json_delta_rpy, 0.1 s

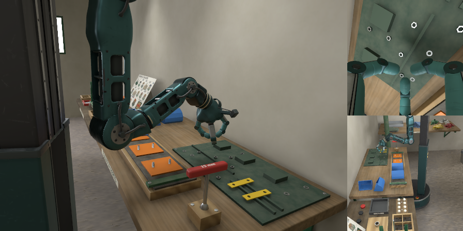R 414 168 953, 30 16 -94, -92 -20 -32, 21, tips 0 -19 137, 16 9 136, -16 9 136. Base. Camera 107 -558 1242, 20 95 -26, 98 -19 4

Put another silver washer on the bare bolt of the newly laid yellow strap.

{"arm": {"position": {"x": 21.7, "y": -17.8, "z": -1.3}, "rotation": {"roll": -0.1, "pitch": 2.1, "yaw": -2.3}, "grip": 0.15}}
